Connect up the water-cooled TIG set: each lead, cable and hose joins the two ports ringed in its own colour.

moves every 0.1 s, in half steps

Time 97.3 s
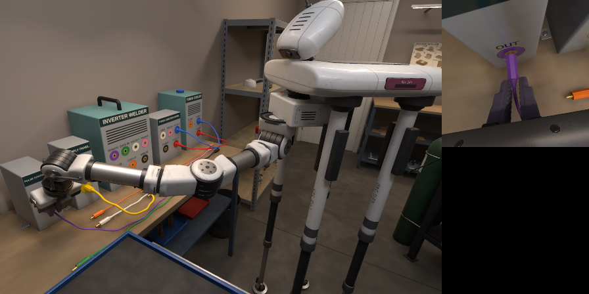C523 R373620401455585528553499585012e488585395

hold
hold
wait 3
R469504526
R465504528
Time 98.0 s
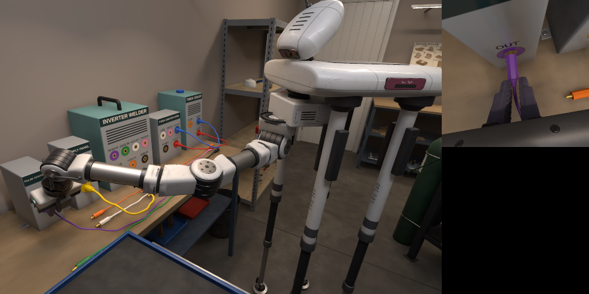C523 R373620401456585528553499585012e488585396

hold
hold
R485504517
R500504507
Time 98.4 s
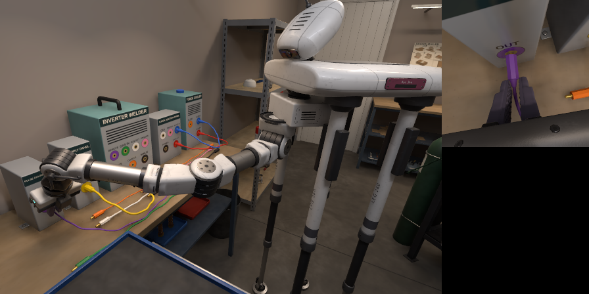C523 R373620401455585528553500585012e488585395

R503504507
hold
hold
hold
hold
